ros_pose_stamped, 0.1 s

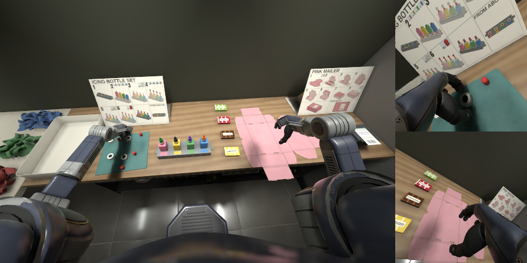R 410 -401 217, 0 0 -100, 97 -26 0, 68, tips 15 5 125, 24 88 125, 6 89 125, -10 41 66, -21 39 60. L 568 390 35, 0 0 -100, -98 -18 0, 52, tips 15 -13 124, 24 -80 126, 6 -81 125, -10 -40 66, -21 -39 60. Base. Camera 105 -5 712, 57 -4 -82, -7 -100 0
right_pose: {position: {x: 0.4099, y: -0.4012, z: 0.2172}, orientation: {x: 0.793, y: 0.609, z: 0.000, w: 0.001}}
right_gripper: {position: 0.0681}
right_thumb: {thumb_x: 0.0147, thumb_y: 0.0053, thumb_z: 0.1246}
right_index: {index_x: 0.0237, index_y: 0.0881, index_z: 0.1250}
right_middle: {middle_x: 0.0062, middle_y: 0.0887, middle_z: 0.1251}
right_ring: {ring_x: -0.0104, ring_y: 0.0406, ring_z: 0.0658}
right_little: {little_x: -0.0212, little_y: 0.0387, little_z: 0.0600}
left_pose: {position: {x: 0.5682, y: 0.3898, z: 0.0353}, orientation: {x: -0.767, y: 0.642, z: 0.000, w: 0.001}}
left_gripper: {position: 0.0524}
left_thumb: {thumb_x: 0.0151, thumb_y: -0.0131, thumb_z: 0.1243}
left_index: {index_x: 0.0238, index_y: -0.0803, index_z: 0.1256}
left_middle: {middle_x: 0.0063, middle_y: -0.0808, middle_z: 0.1253}
left_ring: {ring_x: -0.0101, ring_y: -0.0401, ring_z: 0.0664}
left_little: {little_x: -0.0213, little_y: -0.0391, little_z: 0.0599}
base: {forward: 0.0000, left: 0.0000, turn_left: 0.000}

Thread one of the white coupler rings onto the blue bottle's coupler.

right_pose: {position: {x: 0.4099, y: -0.4013, z: 0.2171}, orientation: {x: 0.793, y: 0.609, z: 0.001, w: 0.001}}
right_gripper: {position: 0.0679}
right_thumb: {thumb_x: 0.0148, thumb_y: 0.0057, thumb_z: 0.1245}
right_index: {index_x: 0.0238, index_y: 0.0886, index_z: 0.1250}
right_middle: {middle_x: 0.0063, middle_y: 0.0886, middle_z: 0.1251}
right_ring: {ring_x: -0.0104, ring_y: 0.0406, ring_z: 0.0659}
right_little: {little_x: -0.0209, little_y: 0.0387, little_z: 0.0601}
left_pose: {position: {x: 0.5685, y: 0.3886, z: 0.0218}, orientation: {x: -0.767, y: 0.642, z: 0.000, w: 0.000}}
left_gripper: {position: 0.0290}
left_thumb: {thumb_x: 0.0152, thumb_y: -0.0256, thumb_z: 0.1243}
left_index: {index_x: 0.0238, index_y: -0.0677, index_z: 0.1256}
left_middle: {middle_x: 0.0062, middle_y: -0.0682, middle_z: 0.1254}
left_little: {little_x: -0.0211, little_y: -0.0392, little_z: 0.0600}
base: {forward: 0.0000, left: 0.0002, turn_left: 0.000}
